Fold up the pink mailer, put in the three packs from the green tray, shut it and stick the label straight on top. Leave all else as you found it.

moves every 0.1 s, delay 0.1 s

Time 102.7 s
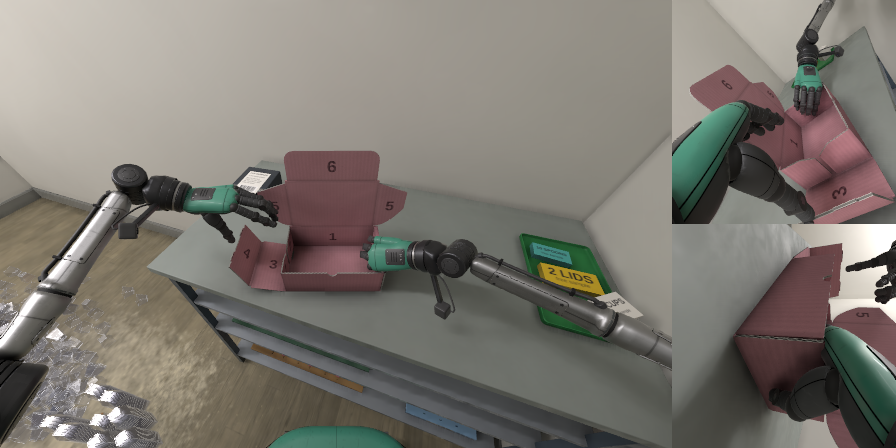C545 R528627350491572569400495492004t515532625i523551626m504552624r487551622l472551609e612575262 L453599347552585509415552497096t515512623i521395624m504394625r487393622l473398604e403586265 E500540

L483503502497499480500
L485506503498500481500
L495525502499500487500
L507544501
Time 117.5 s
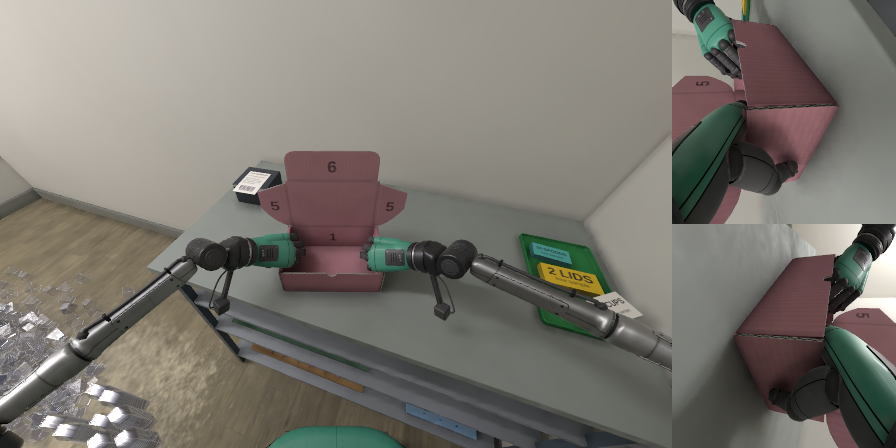C545 R527627350492572569400495493004t515532625i523551626m504552624r487551622l472551609e612575262 L472627352507573568400503506004t515464624i520445623m505444623r488444621l472443609e400589254 E500540

L500510500t499483494i500503499m500499500
L500512500t498485495i500502500r500501500
L500514500t501486496m500499501
L500515500m500499501
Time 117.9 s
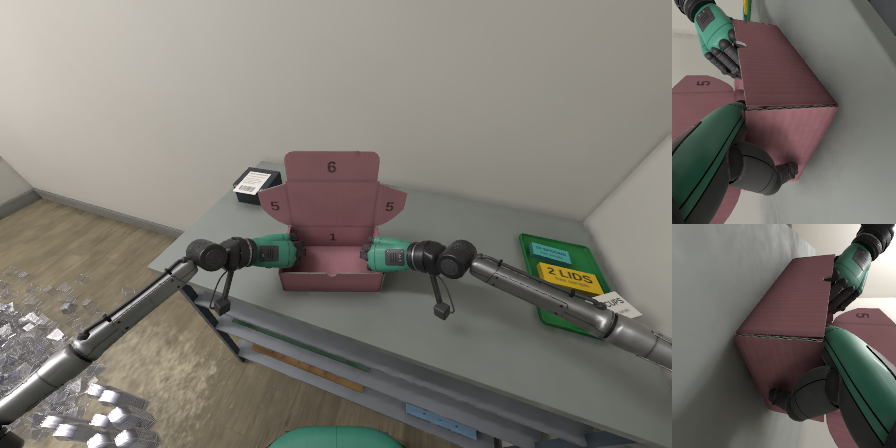C545 R527627350492572569400495493004t515532625i523551626m504552624r487551622l472551609e612575262 L472627352507573568400504506006t515465624i521445624m504443623r487444621l472443609e400589254 E500540

L500517500t502487496i500501500
L500519500
L500520500
Lm500499500
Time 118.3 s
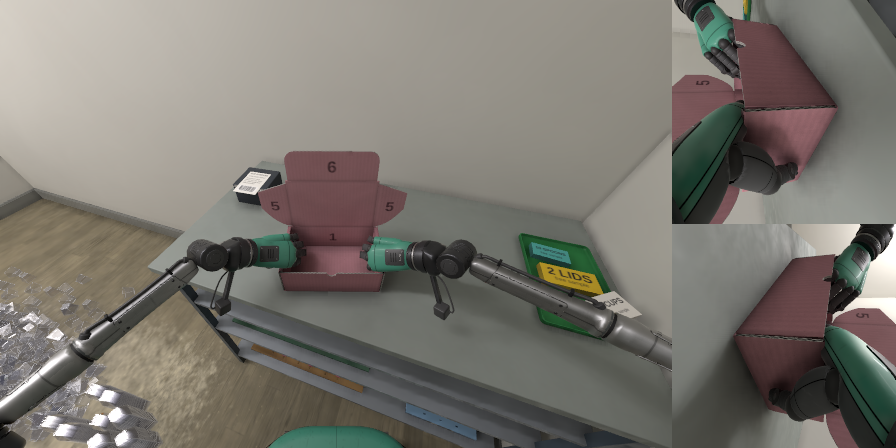C545 R527627351492572569400495493004t515532625i523551626m504552624r487551622l472551609e611575263 L472628352507574567400504505007t514465624i521444624m504442624r487444621l472443609e400590254 E500540

Lt502488496
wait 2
Lt502489497
Lt501495499i500501500
Lt501500500i500499500
Lt500501500m500499500r500499500l500499500
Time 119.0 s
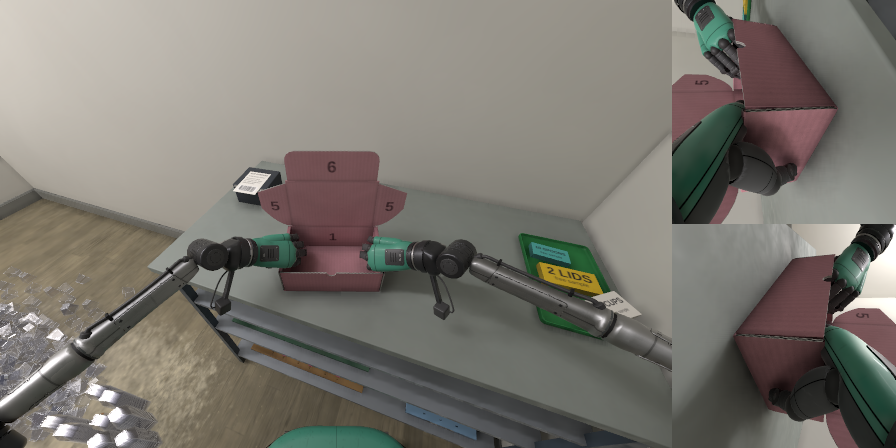C545 R527627351492572569400495493004t515532625i523551626m504552624r487551622l472551609e611575262 L472628352507574567400504505009t513466624i521444624m504441624r487444621l472443609e400590255 E500540

Lt500501500i500497500m500498500r500497500l500498500
Lt501501499i500497500m500497500r500496500l500497500
Lt501501499i500496500m500497500r500496500l500496500
Li500498500m500499500
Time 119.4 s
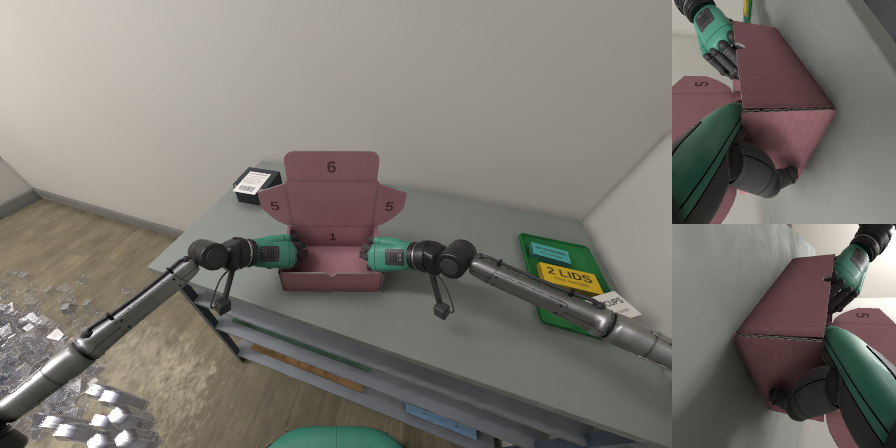C545 R527627350492572569400495493004t515532625i523551626m504552624r487551622l472551609e611575262 L472628352508574566400505507014t513469624i521442624m504439624r487441621l472440609e400590255 E500540

Lt501500500
Lt501500500
hold
L497513501
L497508501
L498503501t500499500
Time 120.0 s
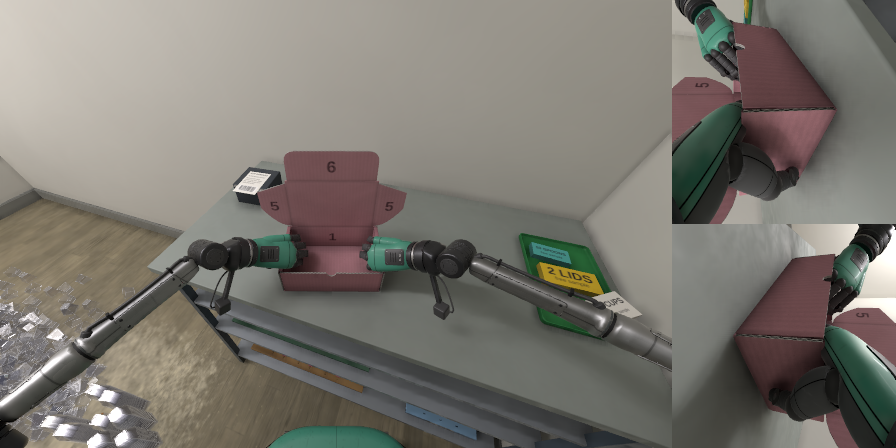C545 R527627350492572569400495493004t515532625i523551626m504552624r487551622l472552609e611575262 L472628352508575566400505507016t514471624i521440624m504439624r487439621l472438609e400589255 E500540

L498499501t500500501i500499500r500498500l500498500
L499498501i500498501m500499501r500497500l500496500
L499499501t501500500i500497501m500498501
hold
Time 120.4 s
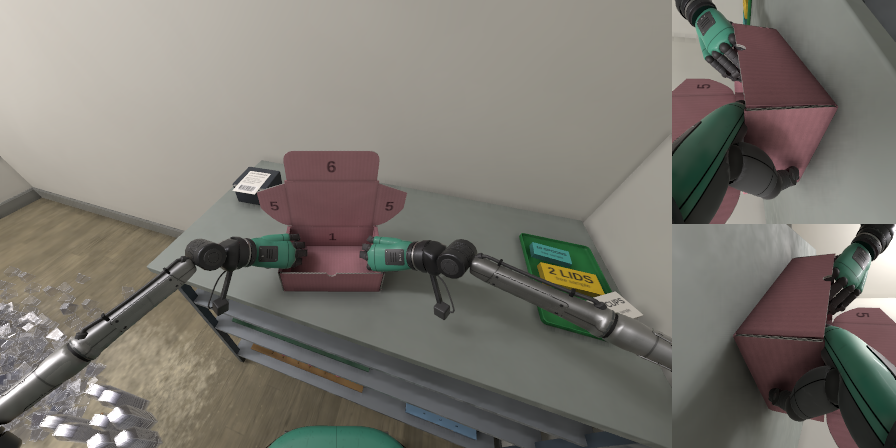C545 R527627350492572569400495493004t515532625i523551626m504552624r487551622l472551609e612575261 L472627351509573568400504508017t514470625i521439625m504438624r487437621l472435609e399589253 E500540

Li500498500l501499500
hold
Lt500496500i500503500m500503500r500503500l501504500
Lm500504500r500504500l500505500
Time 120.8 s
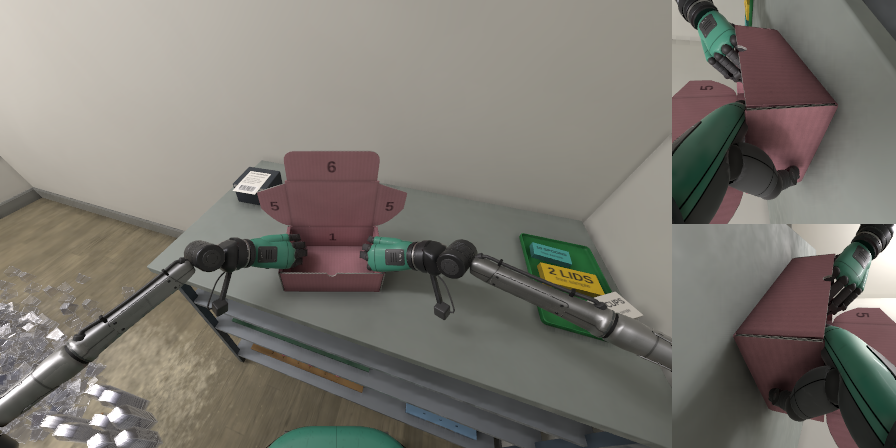C545 R527627350492572569400495493004t515532625i523551626m504552624r487551622l472552609e612575261 L472627351509572569400505509017t515469624i521437625m504437625r487437621l473434609e399589253 E500540

Lt500496500i500504500m500504500r500504500
Lt500501500i500504500m500504500r500504500l500505500
Li500504500m500504500r500504500l500505500
Li500504500m500504500r500504500l500505500
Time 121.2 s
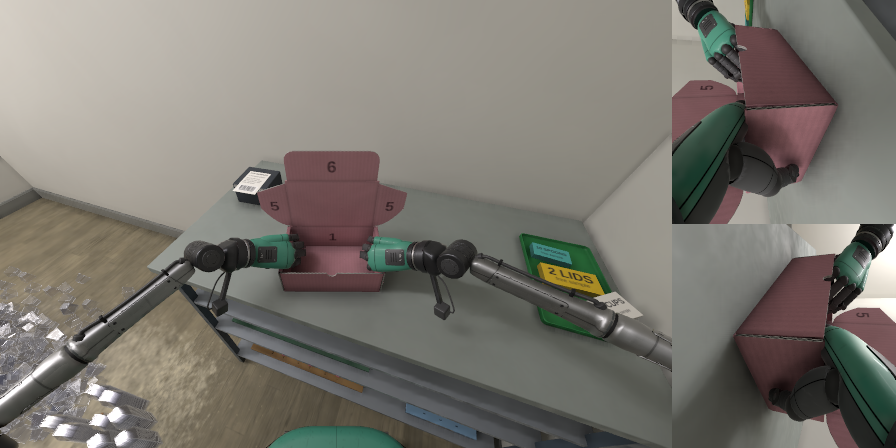C545 R527627350492572569400495493004t515532625i523551626m504552624r487551622l472552609e612575262 L472627351509572569400505509011t515468624i521442625m504442625r487442621l472441609e399589253 E500540

Li500505500m500504500r500504500l500505500
Li500505500m500504500r500504500l500505500
Lt500499500i500501500m500499500r500505500
Lt501498500m500499500
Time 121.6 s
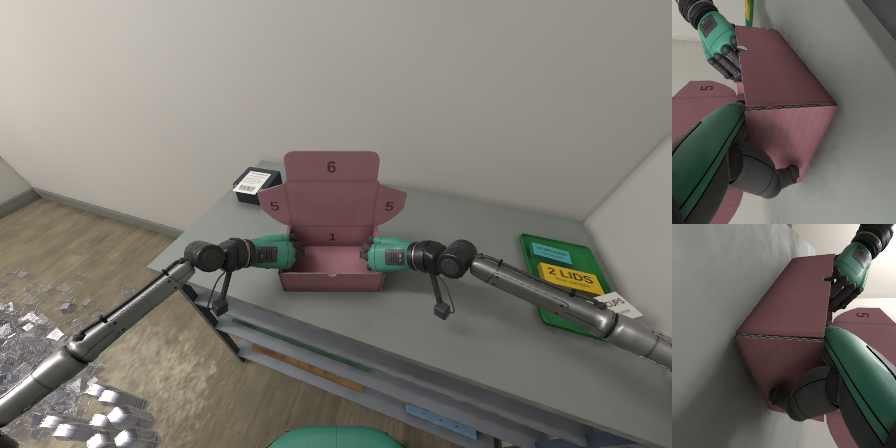C545 R527627350492572569400495493004t515532625i523551626m504552624r487551622l472552609e612575262 L472627351510572569401505509008t515469624i521446626m504446625r487446622l472446609e399589253 E500540

Lr500501500
Lt501497500i500501500m500501500r500501500
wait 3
R502507503t502520494i498490496 L499501501
R503505505500498501500t501509497i499495498m500499499r500499499 Lt500499500r500501500
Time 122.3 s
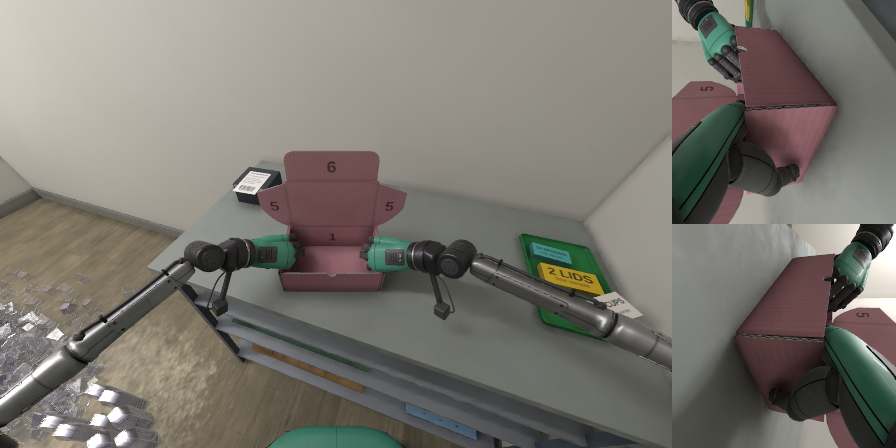C545 R527627350492572569400495493004t515532625i523551626m504552624r487551622l472552609e612575262 L472627351510572569401505509008t515468625i521446626m504445625r487447622l472447609e399589253 E500540

R503502506t500499500i500501500m500501500r500501500l500501500 L498500502t500501500i500499500r500499500l500499500
R503500507r500501500 L498499502m500499500
R503498506501498500500t500498500i500501500m500502500r500502500l500502500 L497499502t500502500i500498500m500498500r500498500l500498500
R502493504500499500500t500499500m500501500r500501500l500501500 L497496500499500500500t500501500i500501500m500500499r500501500l500501500
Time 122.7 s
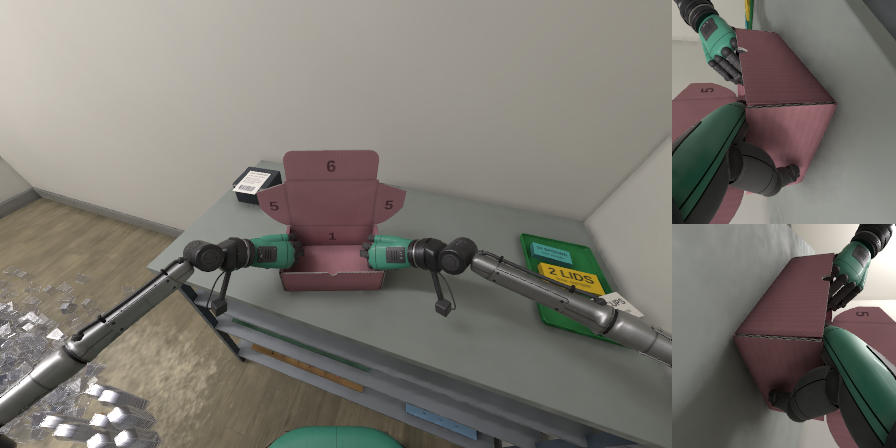C545 R528626351490572568400495491007t515531625i523553626m503553624r487553622l472553609e612574262 L472626351510572569401505509009t515469625i521444626m504445626r487446623l472445610e399589252 E500540

R502479499493501499500t500498500i500501500m500502500r500502500l499502500 L498482497493498500500t500502500i500499500m500499500r500499500l500499500
R501464495486505498500t500494500i500510499m500509500r500510499l499511500 L499466493486496501500t500506500i500491500m500491500r500495500l500494500
R502456492483507498500t500489500i499518499m500512500r500517499l501520499e504480513 L499455491482494502500t500510500i500485499m500485500r500484499l501482499
R501456492482507498500t501500500i498510498m501506500r501507499l501510499 L499455491481493502500t500499500i500494499m500495500r501491499l500491499
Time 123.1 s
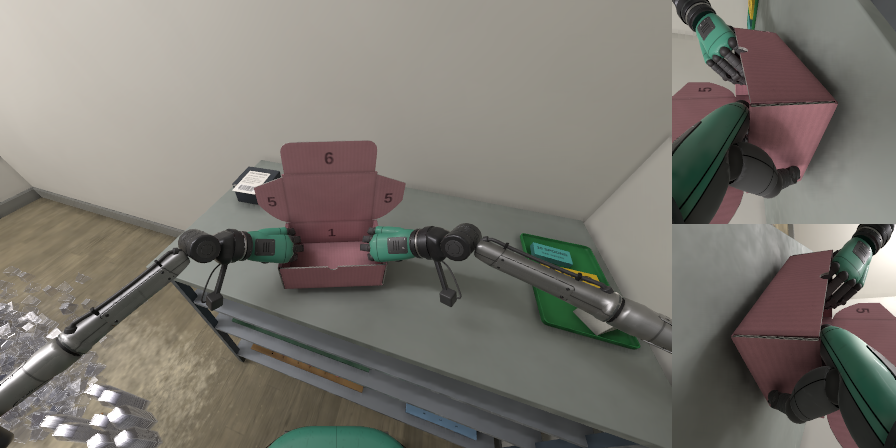C545 R528617350494580559400496495017t515527625i523559626m503559625r487559622l471560610e613569265 L471618349506580560400504505019t515473625i521439626m504439625r487442623l472441610e397585256 E500540

R503463492483507499500t500498500i498505499m501505500r500505500l501506499 L497462493483492500500t500501499i500497499m500497500r501492499l501492499
R505470494486508500500t500495500i499504500m500507501r500505500l500505500 L493469496485490497500t500500499i499500500m500499500l500497500
R509481496489510503500t500487500i500510501m500513501r500512500l500510500 L488479499487488493500t500501500
R512487497492511505500t500483499i500515500m500516500r500512500l500512500 L484485501489487491500i500499500m500498500
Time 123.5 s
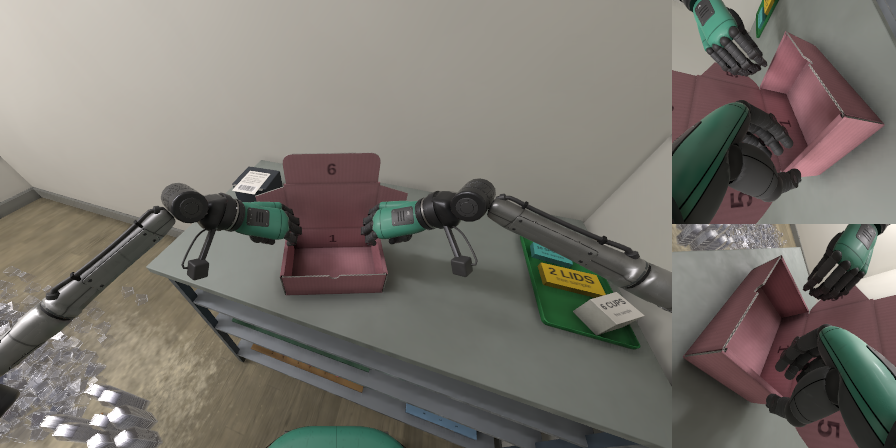C545 R530605346499590543400497505029t515523625i521568625m504567625r487568622l473570609e613565268 L470605345501590543400504493026t515474624i521433625m504433625r488432622l473431609e397582261 E500540

R514492498494512505500t500482500i500517500m500517500r500514500l500514500 L482489502490486490500
R514492498495512505500t500482500i500517500m500518500r500517500l500514499 L482489503490486489500
R515493498494512505500t500489500i500512500r500515500l500510499 L482490503490486489500
R515493498494512505500t500496500 L482491503490485490500
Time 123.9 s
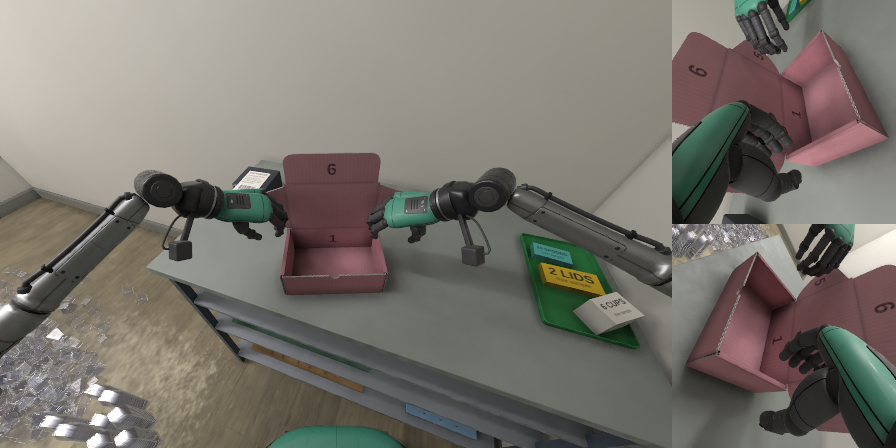C545 R536600345499594533403491523075t515500625i521590626m504590626r487589622l472590609e617562264 L462599346508596528406517471028t515475625i521432625m504431626r488431622l473429609e394580259 E500540

R514493498494512505500t500501500l500504498 L482490503491485490500
R514493498494512505500 L481490502491485490500
R514492498494512506500 L481490502491486489500
R515492498494512505500 L481490502490486489500
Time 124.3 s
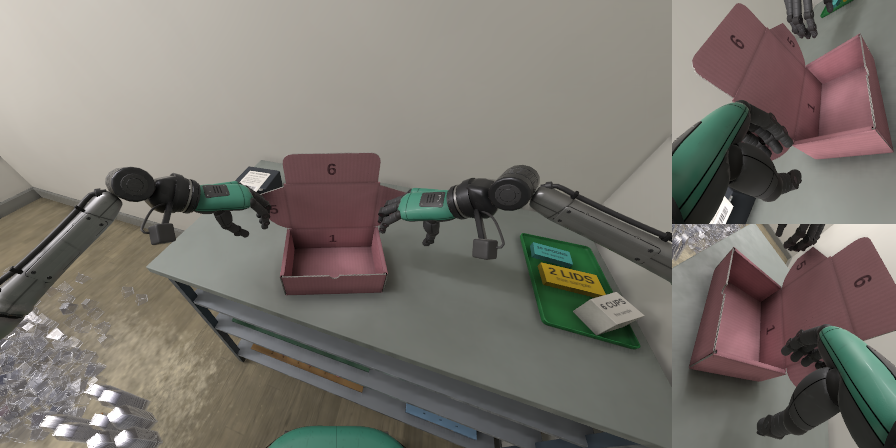C545 R541598344497596527408487538080t515499625i521594626m504594626r487595622l473593608e620560261 L456596346516597519415524452028t515475625i521432625m504431626r488431622l473429609e392579256 E500540

R515493498494512505500 L482490502490486490500
R515492499494511505500 L482490502491486490500
R515493498494512505500 L482490503491486490500
R515492498494512505500 L481490502491485490500
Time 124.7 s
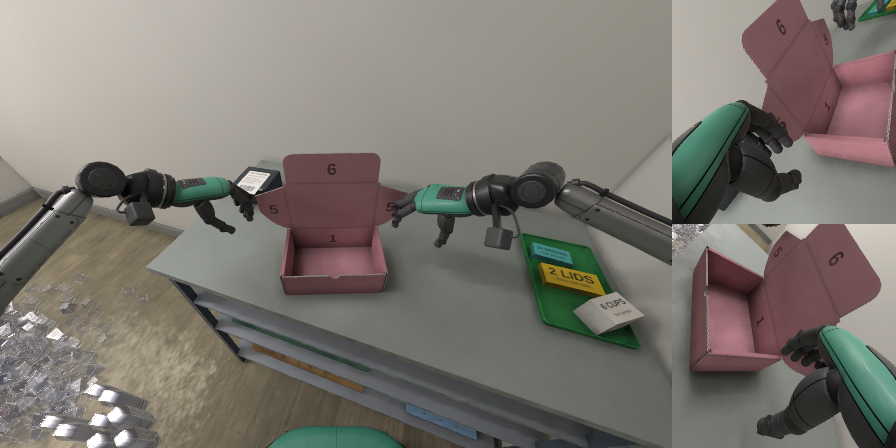C545 R547594343493598518418484555080t515499625i521594626m504594626r487595622l473592608e623556256 L449591347529595510433528432028t515475625i521432625m504431626r488431622l473429609e389577252 E500540

R514492498495512505500 L481490502490485490500
R514493498495511505500 L482491501491487490500
R509496498496507503500 L489494501494492493500
hold
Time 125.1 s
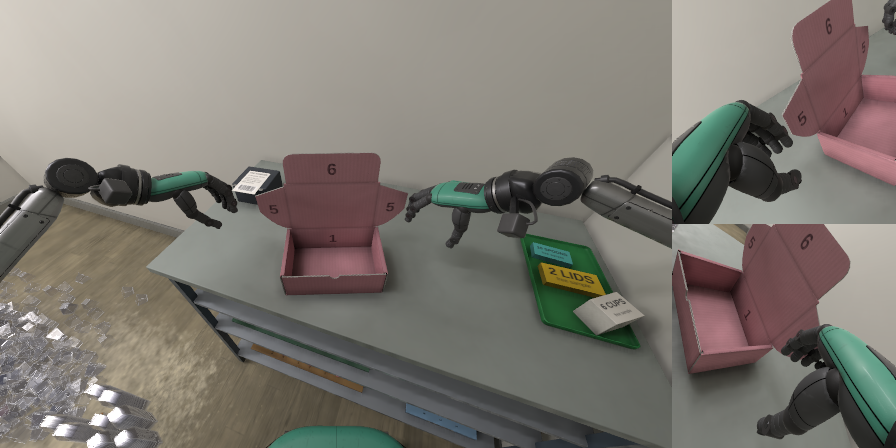C545 R552592342489598513428483567080t515499625i521594626m504594626r487595622l473592608e625553252 L443588348540592505449527418028t515475625i521432625m504431626r488431622l473429609e388576250 E500540

hold
hold
L500500500
R500500500
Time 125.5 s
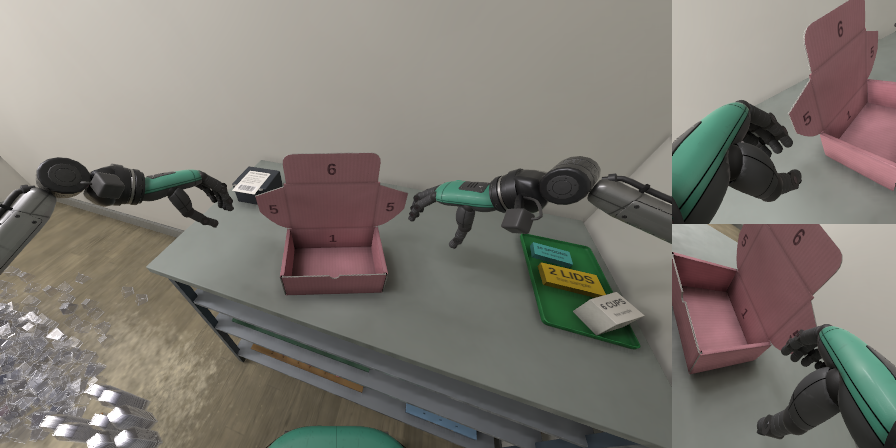C545 R553591342488599512430483569080t515499625i521594626m504594626r487595622l473592608e626552252 L442587348542591504452526416028t515475625i521432625m504431626r488431622l473429609e387576249 E500540

hold
R501499499 L500499498
hold
hold
R500500499
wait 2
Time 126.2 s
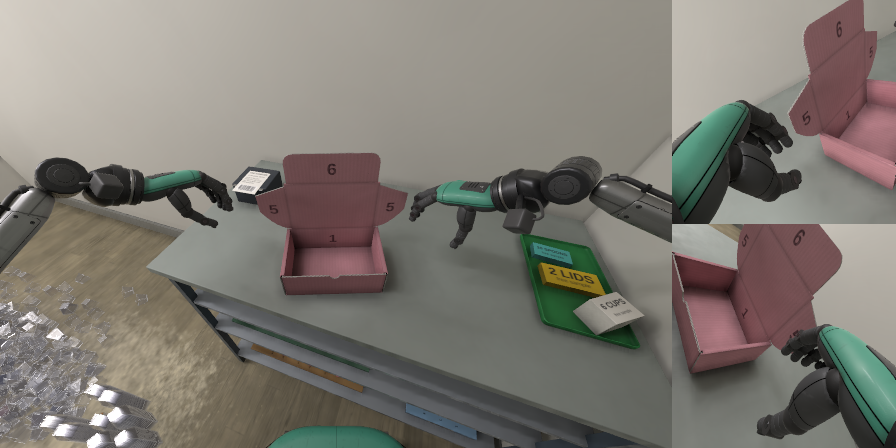C545 R553591341488599512430483569080t515499625i521594626m504594626r487595622l473592608e626552251 L442587347542591504452526416028t515475625i521432625m504431626r488431622l473429609e387576249 E500540

hold
R500499502501501500500
R499497506502502499500
R499494510503503498500e495510506
R501492514504505496500e493516508
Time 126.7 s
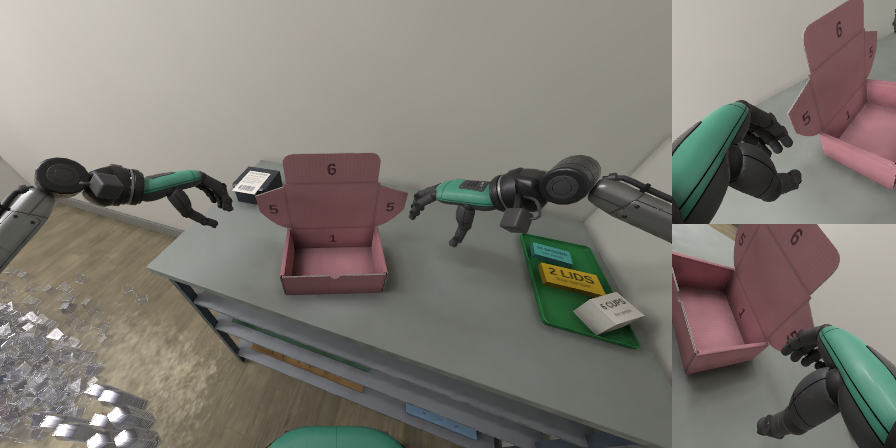C545 R553591343489598514431482570080t515499625i521594626m504594626r487595622l473592608e626552252 L441587347542591504452526416028t515475625i521432625m504431626r488431622l473429609e387576249 E500540

R504490518504509496500e491522508
R509487522505513497500e488526508
R516484525507518498500e486530506
R527484526507524499500e484533504
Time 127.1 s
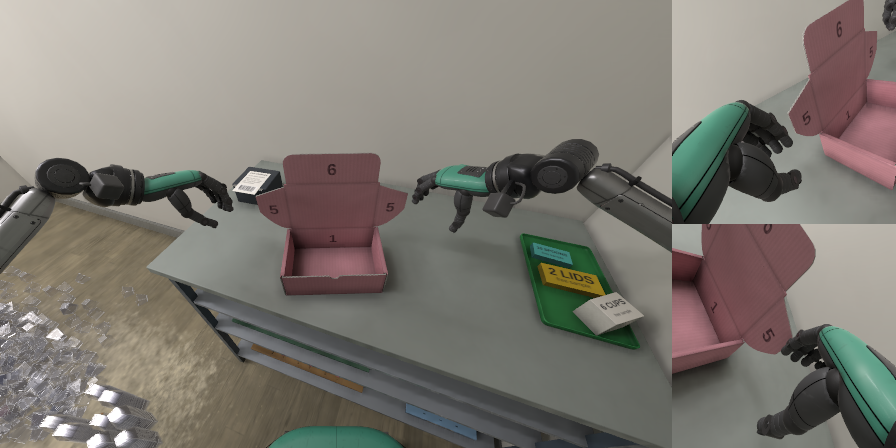C545 R556586351496598521441481578080t515499625i521594626m504594626r487595622l473592608e622561255 L442587347542591504452526416028t515475625i521432625m504431626r488431622l473429609e387576249 E500540

R540486525506530501500e481537501
R555488521505536503500e478539496
R570495513504542505500e476540491
R583503501502547507500e475539486
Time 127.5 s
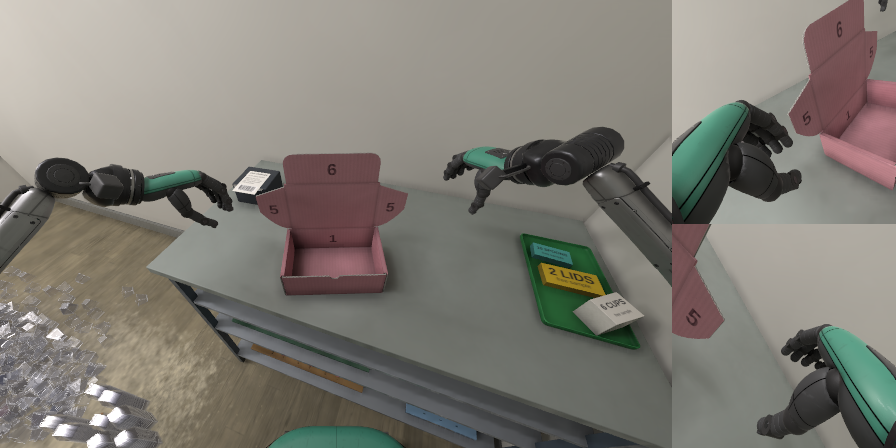C545 R574581360503596528479473594080t515499625i521594626m504594626r487595622l473592608e615575255 L442587347542591504452526416028t515475625i521432625m504431626r488431622l473429609e387576249 E500540

R592513486500550508500e474537482
R596522470498552508500e474534479
R594531455497552507500e474531476
R587536443495550506500e476526475
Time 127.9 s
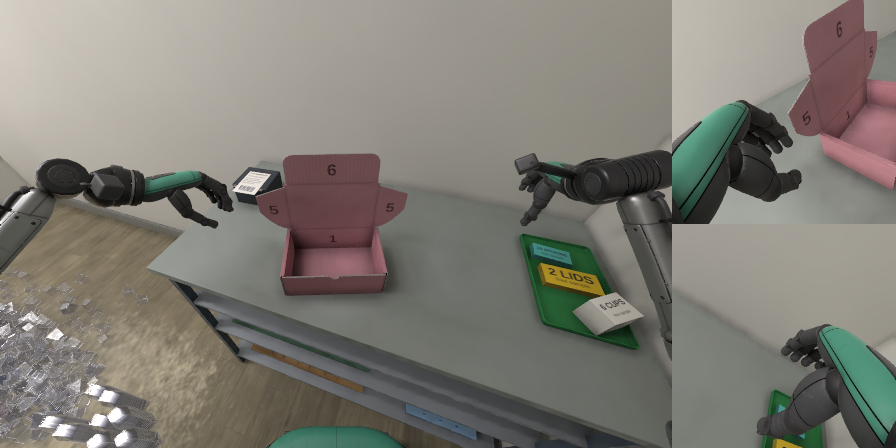C545 R611587352509597523547476585080t515499625i521594626m504594626r487595622l473592608e605589249 L441587347542591504452526416028t515475625i521432625m504431626r488431622l473429609e387576249 E500540

R576536436494546505500e478521476
R562533435494541503500e481517479
R547528440494534502500e484513481
R533522450495526501500e488509485
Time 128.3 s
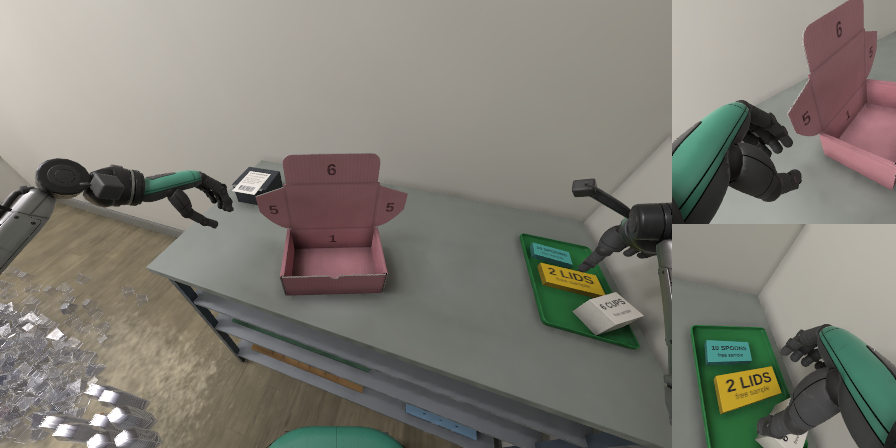C545 R641603323511599508591487539080t515499625i521594626m504594626r487595622l473592608e594600237 L442587347542591504452526416028t515475625i521432625m504431626r488431622l473429609e387576249 E500540

R521514466496518500500e492505490 L499499500
R510507483497509499500
R503501495
hold
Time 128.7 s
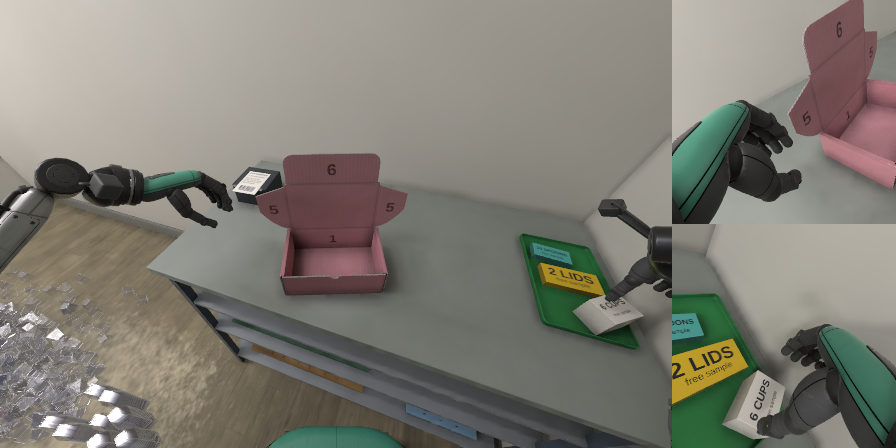C545 R647607314512599503596488524080t515499625i521594626m504594626r487595622l473592608e592601235 L441587347542591504452526416028t515475625i521432625m504431626r488431622l473429609e387576249 E500540

hold
R499499501500500500500
R499502500t500497500i500504500m500504500r500504500l499507497
R497516498t500496500
R496530496
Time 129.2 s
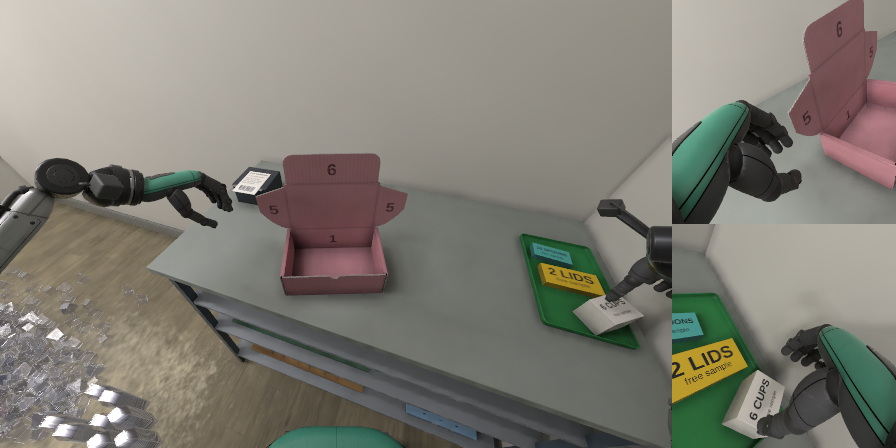C545 R647608314512599503596488524083t515497625i521596626m504596626r487597622l473594607e591602234 L441587347542591504452526416028t515475625i521432625m504431626r488431622l473429609e387576249 E500540

R496534497
R498528499
R500524500
R500521500
